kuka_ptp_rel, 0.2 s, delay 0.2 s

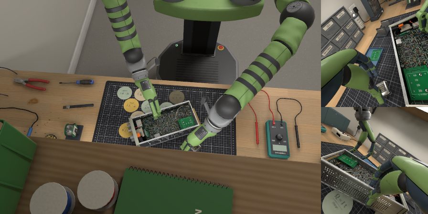R joints 7 43 -2 115 -33 -34 -7, 690 -195 60, 34 15 -93, 84 40 37, 30, tips 15 19 147, 22 63 144, 7 63 143. L joints 6 76 40 58 -58 37 -9, 815 -19 51, -1 1 -100, -70 72 2, 52, tips 15 -7 146, 23 -74 144, 6 -75 144. Torso joints 535. Camera 1134 -72 1027, -43 -9 -90, -11 99 -5

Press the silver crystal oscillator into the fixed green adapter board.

R: PTP_REL {A1 -0.19, A2 -4.56, A3 0.70, A4 1.03, A5 -0.37, A6 4.21, A7 1.62}
R: GRIP(32.8)
